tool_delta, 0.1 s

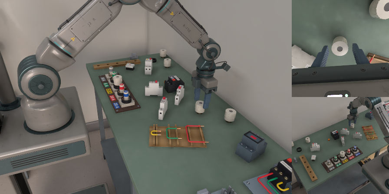R 225 521 819, 0 100 1, 36 0 -93, 56. Base. Camera 1378, 0 52 85, 100 0 0

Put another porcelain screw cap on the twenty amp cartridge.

R501499519 B500500500
